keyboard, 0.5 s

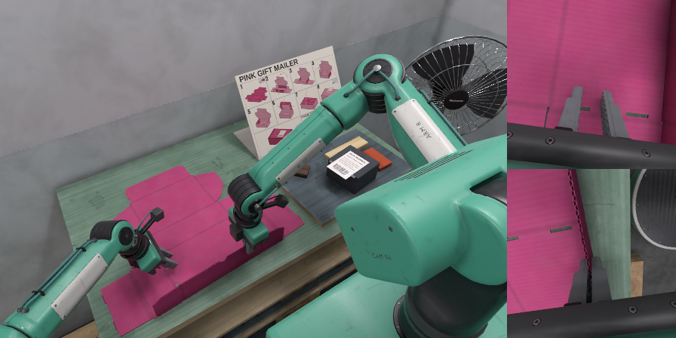R -27 803 556, -1 100 1, 57 2 -82, 3. L -237 832 540, 41 87 27, 55 0 -83, 23. Base. Camera 866, -1 68 73, 100 2 0

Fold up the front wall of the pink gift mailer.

R> x3 L> a12 r6 s76 k11 q14 j7 x19
